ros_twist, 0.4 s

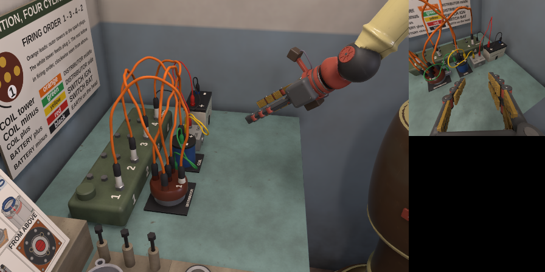R 344 -381 992, 21 -72 -67, -96 -27 -1, 60. Base. Camera 969 184 1471, -52 -65 -55, -78 62 0

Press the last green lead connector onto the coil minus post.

twist: {linear: {x: -0.027, y: -0.017, z: 0.008}, angular: {x: 0.07, y: 0.03, z: 0.03}}
gripper: {position: 0.060}
cmd_vel: {linear: {x: 0.000, y: 0.000}, angular: {z: 0.000}}
